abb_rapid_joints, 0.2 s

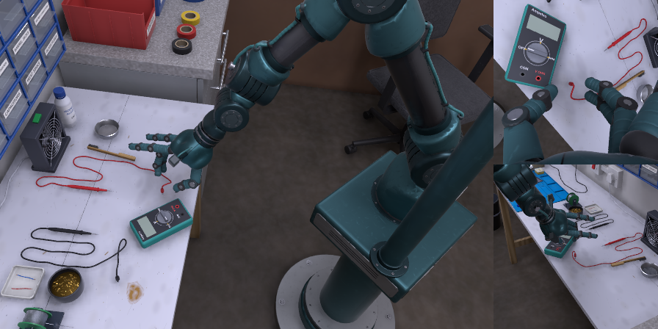R joints -45 31 122 -10 -7 28, 407 460 851, 27 50 -82, 89 19 41, 37, tips 0 -35 145, 35 103 129, 12 20 147, -12 20 147, -35 103 129. Camera -127 763 1654, 43 -46 -77, -64 -76 9
MoveAbsJ [-44.6,31.0,122.4,-9.7,-6.8,28.5], vmax, fine, tool0;
g_MoveTo 37.1;
Set_thumb [0.0,-34.9,144.7];
Set_index [34.5,102.9,128.8];
Set_middle [11.5,20.4,146.6];
Set_ring [-11.5,20.4,146.6];
Set_little [-34.5,102.9,128.8];

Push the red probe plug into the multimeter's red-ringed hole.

MoveAbsJ [-48.6,34.0,118.6,-4.4,-2.5,30.9], vmax, fine, tool0;
g_MoveTo 24.2;
Set_thumb [0.0,-22.9,144.7];
Set_index [34.5,102.5,128.6];
Set_middle [11.5,18.5,146.6];
Set_ring [-11.5,18.5,146.7];
Set_little [-34.5,102.5,128.6];
